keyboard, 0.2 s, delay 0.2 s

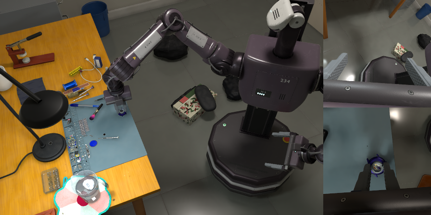R -236 1040 867, 0 100 0, 96 0 26, 23. L 364 1000 610, -61 61 50, 34 -37 86, 110. Camera 1065, -4 77 64, 100 5 0

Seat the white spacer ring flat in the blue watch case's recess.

R> f2 z6
